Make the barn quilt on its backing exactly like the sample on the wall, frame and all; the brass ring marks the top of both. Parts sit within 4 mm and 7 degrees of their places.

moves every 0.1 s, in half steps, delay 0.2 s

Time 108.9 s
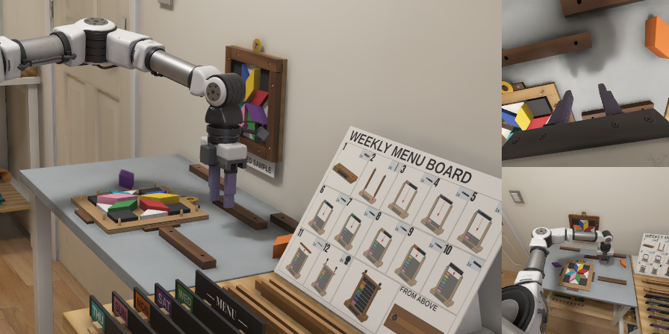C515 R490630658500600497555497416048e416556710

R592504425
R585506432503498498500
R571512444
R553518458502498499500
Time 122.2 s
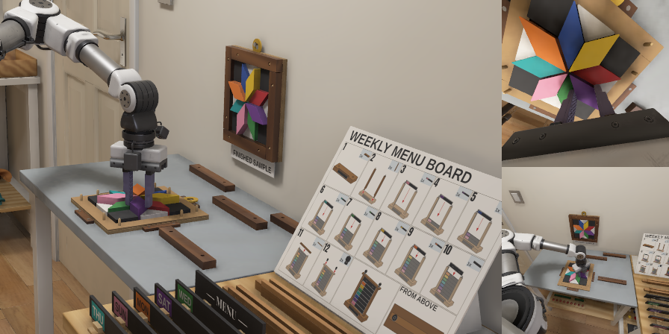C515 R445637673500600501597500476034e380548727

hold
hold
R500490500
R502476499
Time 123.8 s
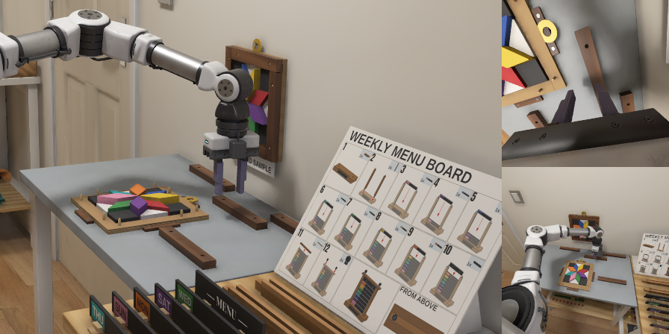C515 R493631680499600500590501543040e412552713

R509516503
hold
R500502500
hold
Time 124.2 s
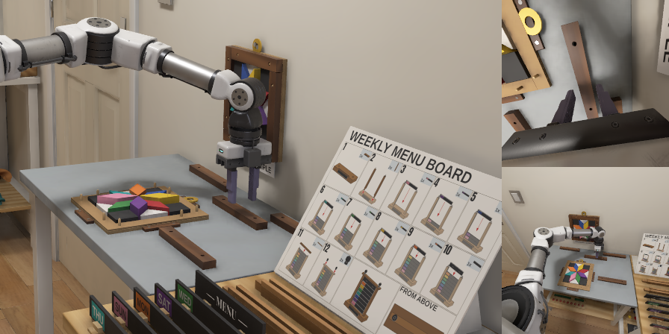C515 R500635681499600501585500552040e417556709

hold
R500512500
R500526500500502500500
R500532500
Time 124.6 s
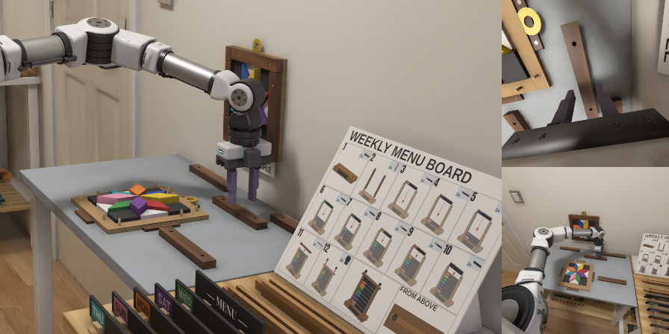C515 R500636681500600501585500552040e417556709

R498526501500500500481
R500514500
R500506500
hold
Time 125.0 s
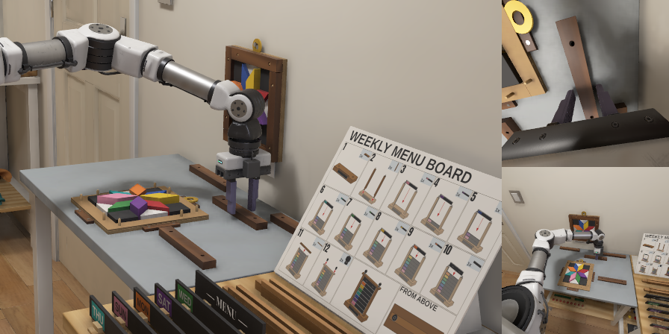C515 R500642681500600501586500551038e418559709

hold
R500490500
R497474499500502500493
R480452506500514500500
R452436518500530500500
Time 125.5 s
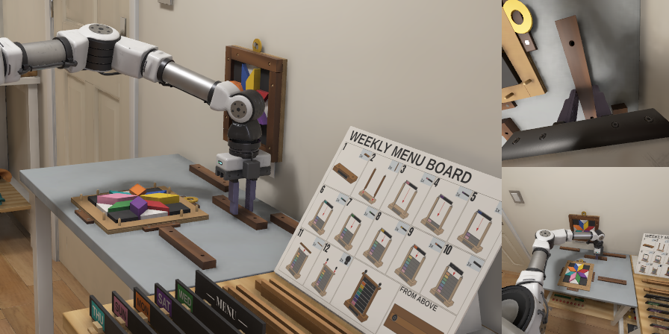C515 R500642681500600501586500551027e418559709

R423444532500550500500
R397468540498568501500
R384488543498576501500
R381498545499578503500
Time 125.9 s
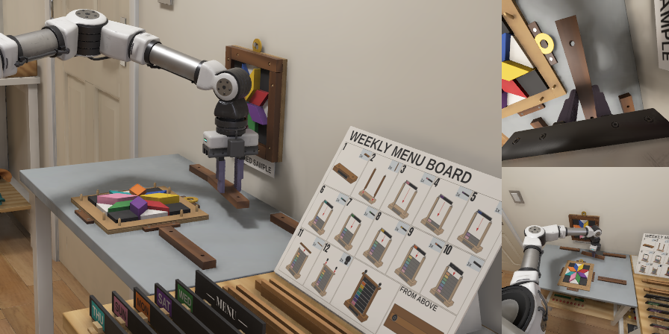C515 R493631684501600501593499537027e408551715

R380500543499578503500
R380500543498578501500
R381502545500578500500
R383504544501576502500
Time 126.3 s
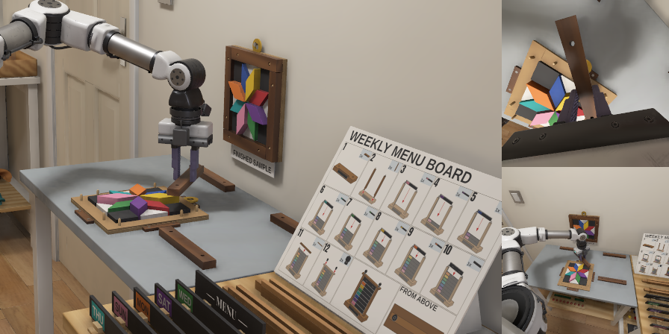C515 R468628693500600501598500481027e383548727

R396506538499568503500
R416510532498558501500
R442514521500540500500
R467518512500522500500
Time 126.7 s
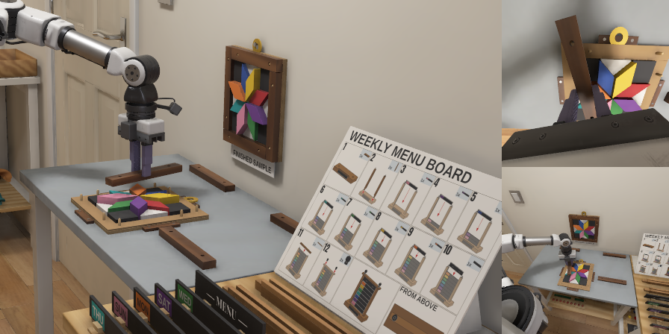C515 R440629703500600500568500427027e357547730

R484514505e486510500
R495506503501502502500e498510501
Re501504502
hold
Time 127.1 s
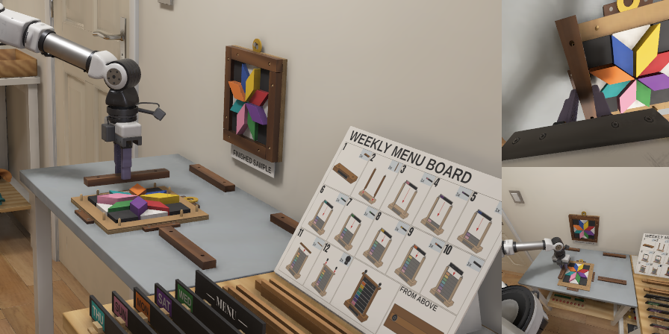C515 R431632706500600500552499415027e347549730

hold
hold
R499500498
R499504498
R500510500
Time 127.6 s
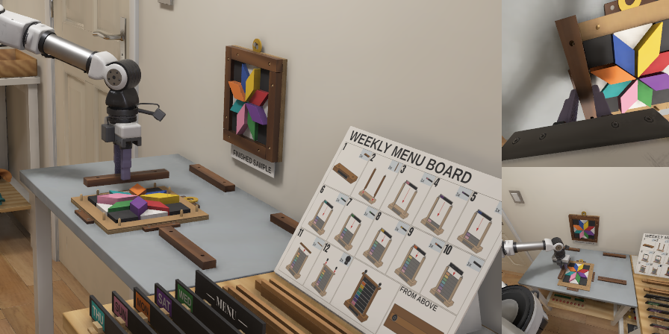C515 R431632706500600500552500414027e348549730

R500512500
R500510500
R500510500
R500512500
